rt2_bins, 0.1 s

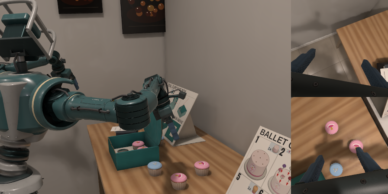R 398 -433 193, 24 -24 -94, -71 -71 0, 76. L 419 363 298, 44 19 -88, 42 -91 1, 110. Base. Camera -380 -1047 557, 70 68 -21, 69 -72 -5

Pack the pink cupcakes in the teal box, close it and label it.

0 136 128 114 128 128 128 78 128 128 128 128 128 128 0 128 128 128
